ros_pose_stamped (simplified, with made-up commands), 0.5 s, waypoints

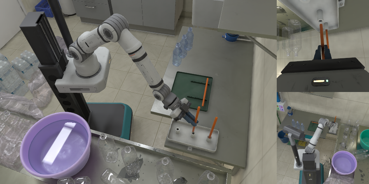R 685 -393 905, 73 -46 -51, 53 85 0, 9. Camera 526 -988 1892, -10 62 -78, 99 7 -8
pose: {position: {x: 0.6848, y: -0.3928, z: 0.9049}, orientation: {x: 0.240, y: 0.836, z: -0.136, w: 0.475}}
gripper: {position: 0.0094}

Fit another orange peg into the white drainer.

pose: {position: {x: 0.6848, y: -0.3928, z: 0.8889}, orientation: {x: 0.240, y: 0.836, z: -0.136, w: 0.474}}
gripper: {position: 0.0004}
